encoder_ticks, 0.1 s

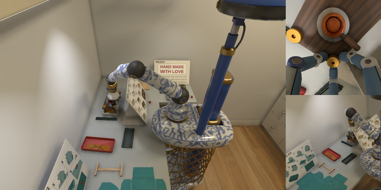R joints -13 49 -46 101 45 50 122, 507 -159 100, 0 0 -100, -100 -9 0, 28, tips 0 -22 146, 19 11 146, -19 11 146. Torso joints 578. Base. Camera 308 827 993, -1 -78 -62, -100 1 1
1896,2605,1527,3199,2557,2619,3434,28,0,-22,146,19,11,146,-19,11,146,578,0,0,2048

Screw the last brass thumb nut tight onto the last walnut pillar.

1896,2605,1527,3199,2557,2619,3434,31,0,-24,146,20,12,146,-20,12,146,578,0,0,2048
